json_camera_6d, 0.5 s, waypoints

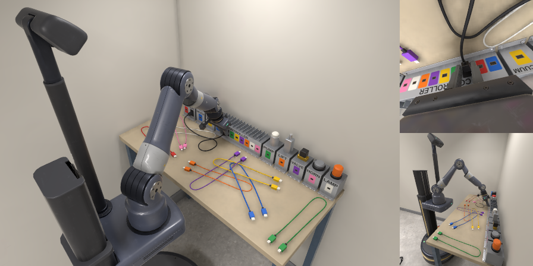R 124 -5 1473, 33 54 77, -70 -41 59, 23. Base. Camera 939, -3 -80 -60
{"arm": {"position": [0.124, -0.005, 1.473], "rotation": [-0.635, 0.734, -0.242, -0.697, -0.408, 0.590], "gripper": 0.023}, "base": [0.000, 0.000, 0.000]}

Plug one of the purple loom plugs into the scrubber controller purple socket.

{"arm": {"position": [0.129, -0.002, 1.420], "rotation": [-0.648, 0.725, -0.232, -0.685, -0.421, 0.595], "gripper": 0.032}, "base": [0.000, 0.000, 0.000]}
